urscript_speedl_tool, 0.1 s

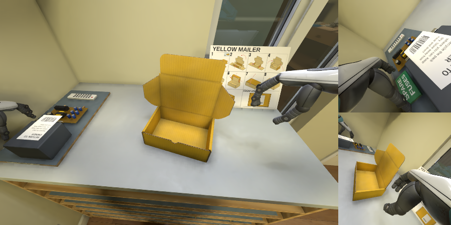R 249 217 243, -25 97 3, -44 -14 89, 48, tips 15 15 124, 21 78 125, 4 78 125. L -567 365 323, -14 99 0, -4 0 -100, 96, tips 15 10 123, 21 -100 126, 4 -104 125. Base. Head 14 43. Camera 1314, 0 68 73, 100 0 0

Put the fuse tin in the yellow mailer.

speedl(in_tool([0.000, 0.000, 0.000, 0.00, 0.00, 0.00]), a=5) # right
rq_move(128) # right
set_thumb([0.000, 0.000, 0.000]) # right
set_index([0.000, 0.000, 0.000]) # right
set_middle([0.000, 0.000, 0.000]) # right
speedl(in_tool([0.010, -0.004, 0.091, 0.00, 0.00, 0.09]), a=5) # left
rq_move(0) # left
set_thumb([0.000, 0.000, 0.000]) # left
set_index([0.000, 0.000, 0.000]) # left
set_middle([0.000, 0.000, 0.000]) # left
set_base([0.000, 0.000, 0.00])
set_head([0.00, 0.00])
